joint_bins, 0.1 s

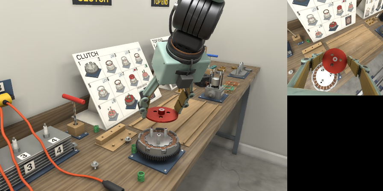R joints 10 39 122 -115 16 -38, 791 -222 944, 38 -32 -87, -65 -76 0, 107. Torso joints 156. Camera 481 374 1250, 50 -79 -36, -84 -54 2

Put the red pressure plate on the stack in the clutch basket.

124 125 133 122 129 134 138 128
